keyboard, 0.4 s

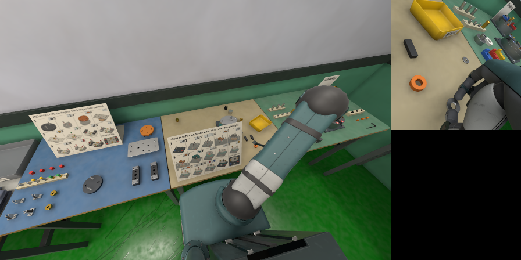R 462 779 417, 0 100 0, 71 0 71, 9, tips 17 30 106, 18 63 108, 6 44 64. Base. Camera 818, 0 80 60, 100 0 0

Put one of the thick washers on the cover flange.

> a7 r39 w86 q7 x9
